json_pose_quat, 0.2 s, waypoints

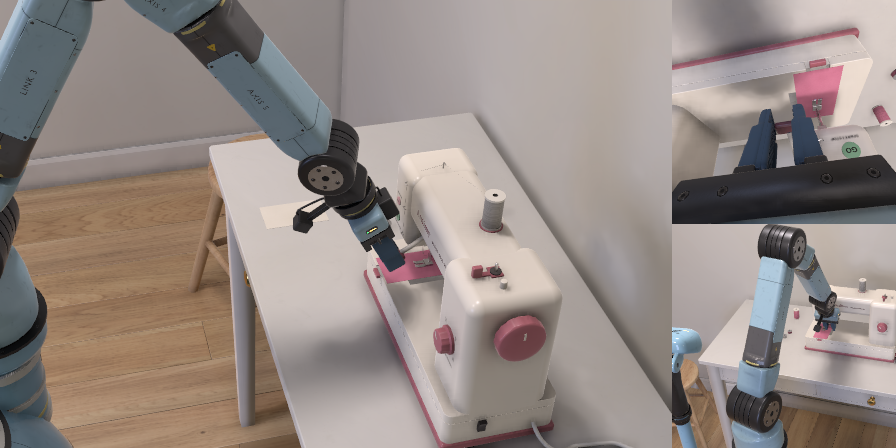R 534 -491 910, 32 -33 -89, 71 71 0, 21. Camera -658 -1043 2008, 69 37 -62, 50 -87 3
{"arm": {"position": [0.534, -0.491, 0.910], "rotation": [0.218, 0.370, 0.898, -0.092], "gripper": 0.021}}

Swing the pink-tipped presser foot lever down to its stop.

{"arm": {"position": [0.535, -0.491, 0.907], "rotation": [0.215, 0.370, 0.900, -0.089], "gripper": 0.016}}
